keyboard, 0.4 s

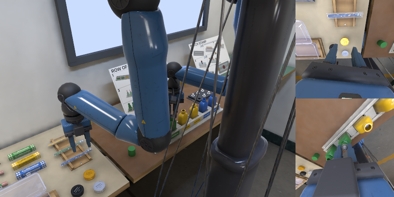R 100 579 867, 0 100 0, 99 0 13, 19. L -267 561 642, 0 100 0, 88 0 47, 45. Base. Camera 710, -1 49 87, 100 2 0

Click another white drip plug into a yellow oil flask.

R> d15 r29 w30
